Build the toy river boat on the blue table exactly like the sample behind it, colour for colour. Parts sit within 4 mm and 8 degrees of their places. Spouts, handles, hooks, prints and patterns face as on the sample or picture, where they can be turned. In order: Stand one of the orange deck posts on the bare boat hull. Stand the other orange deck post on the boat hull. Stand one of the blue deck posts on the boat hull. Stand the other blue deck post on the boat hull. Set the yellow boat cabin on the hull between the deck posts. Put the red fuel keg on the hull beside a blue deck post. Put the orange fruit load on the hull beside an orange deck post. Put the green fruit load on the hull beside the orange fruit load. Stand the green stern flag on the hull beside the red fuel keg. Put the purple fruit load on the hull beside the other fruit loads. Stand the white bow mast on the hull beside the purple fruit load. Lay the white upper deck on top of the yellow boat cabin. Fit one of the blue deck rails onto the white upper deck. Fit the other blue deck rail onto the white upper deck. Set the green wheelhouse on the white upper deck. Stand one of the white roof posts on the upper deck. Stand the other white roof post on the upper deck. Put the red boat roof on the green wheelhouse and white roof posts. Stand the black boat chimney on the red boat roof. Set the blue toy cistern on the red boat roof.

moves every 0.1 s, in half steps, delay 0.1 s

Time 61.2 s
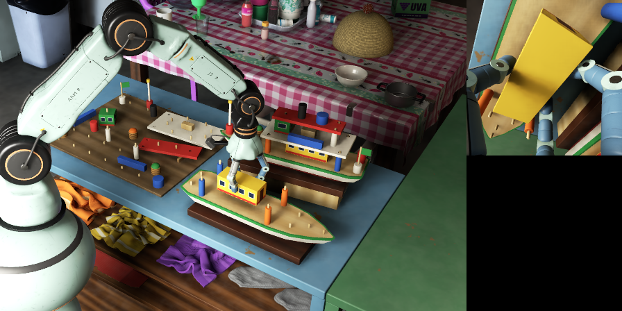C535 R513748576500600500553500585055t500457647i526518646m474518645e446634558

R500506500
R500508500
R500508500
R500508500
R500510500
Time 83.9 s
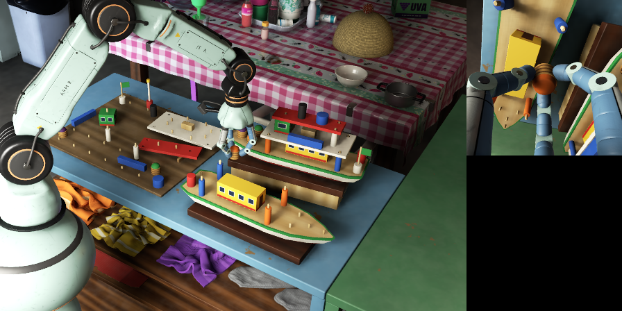C535 R509732586499600501569500572024t500480646i517510646m482510646e438628560

R589510435498504499500
R588510436498506499500
R587514438
R587526438500504497500
R580542445500504497500
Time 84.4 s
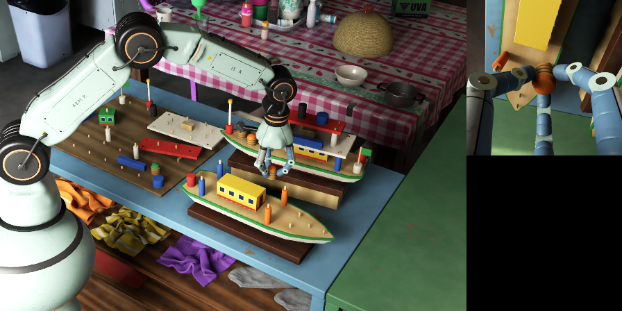C535 R534734568499600500572500569024t500480646i517510646m482510646e455641553

R564554458498504499500
R546558469
R528552480501502498500
R514540491
R505522497
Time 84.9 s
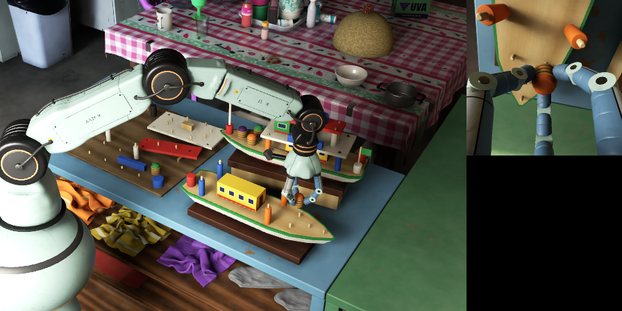C535 R549748557499600500574500567024t500480646i517510646m482510646e468659548

Ri490495496m510493495
R500500500498500499500
hold
hold
R499502502
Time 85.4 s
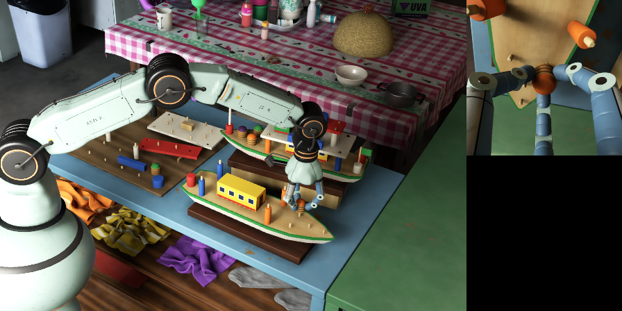C535 R550751556500600500574500567024t500480646i517510646m482509646e468660548

R502504504
R502508507
R502508504
R502506501
R500504500
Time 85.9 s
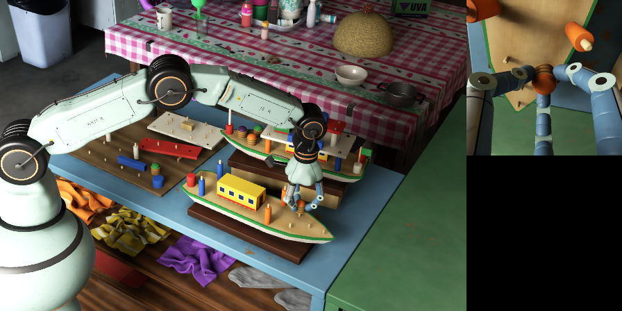C535 R550752557500600500574500567024t500480646i517510646m482509646e469661549

R500506500
R500506500
R500508500
R500510500i491493495m511495495
R500510500
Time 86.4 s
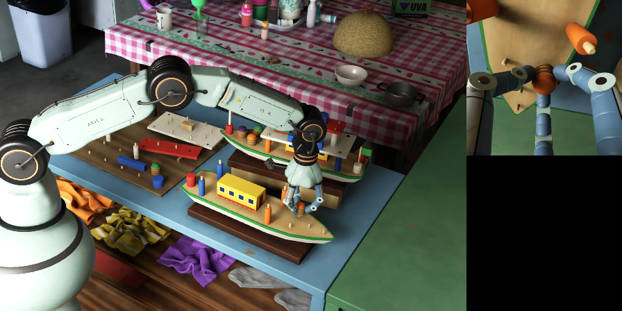C535 R550754557500600500574500567024t500480646i517510646m482509646e469662549

R500510500
R500510500
R500510500
R500508500
R500506500
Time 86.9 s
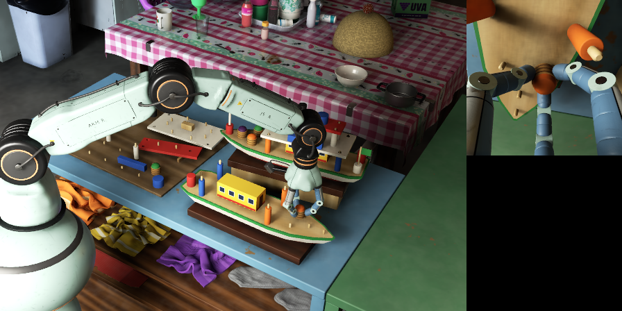C535 R551757557500600500574500567024t500480646i518509646m483510646e470663549

Ri490495495m510494495
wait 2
Rt500505498i494497497m506496497
Rt500501500i498499500m502499500
Rt500498500i501501500m499501500
Rt500496500i503502500m497502500
hold
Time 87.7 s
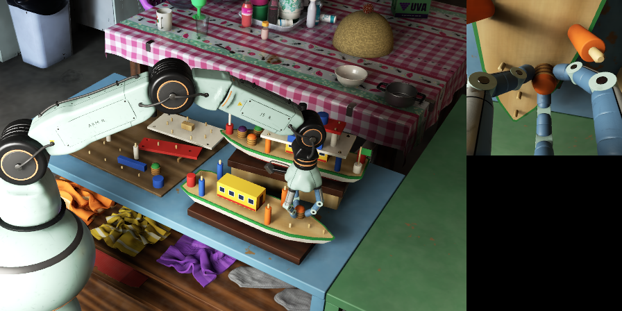C535 R551757557500600500574500567026t500479646i518510646m482510646e470664549

hold
Ri502501500m498501500
Rt500499500
R500494500i501501500
R500474500
R496452502t500499500
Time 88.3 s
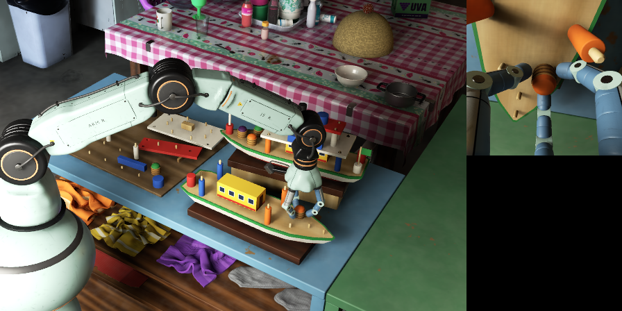C535 R551757557500600500574500567033t500475646i522512646m478512646e470663549

R486432509500502500500
R473422519t500497501i503502501m497502501
R451430531500504500500
R430444543502506501500
R417466552502506501500i501501500m499501500
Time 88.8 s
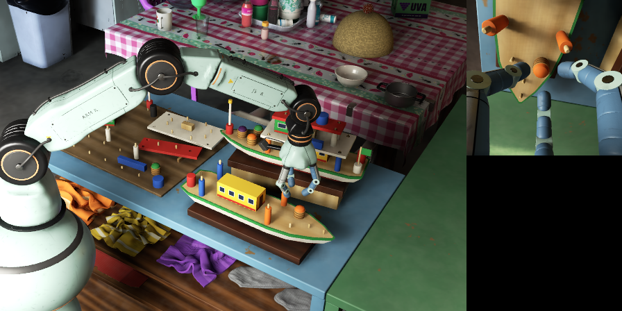C535 R544740561501600500575499566038t500473647i524513647m476514647e462650550

R414482555499506502500t500499500
R413490557499506502500
R412492558502506501500
R411492555502508501500
R410494557500508503500
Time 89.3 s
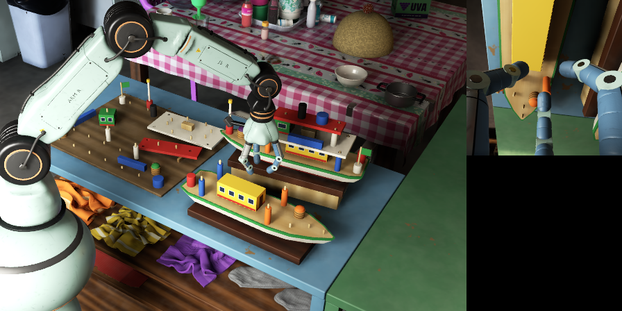C535 R521734576501600500579499561041t500472647i525514647m476514647e445633557

R412496558500506503500
R412500558502506501500
R414506555502506501500
R414514555499506502500
R414528555499506502500
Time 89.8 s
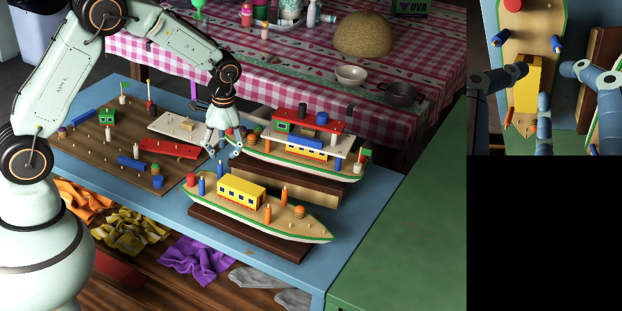C535 R496734591500600501583499556041t500471647i525514647m476514647e430623561

R418538551502506501500
R421546550502506501500
R422548549502506501500
R422550549502506501500
R425550549502506501500
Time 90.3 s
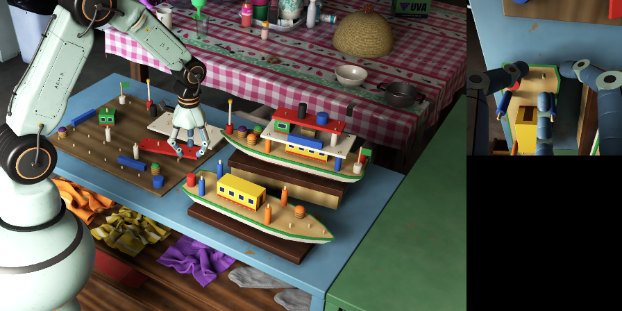C535 R473745606500600500586500550041t500471647i525514647m476514647e423622568

R422552549502506501500
R426550547502506501500
R436546540
R448540532502504501500
R462532522
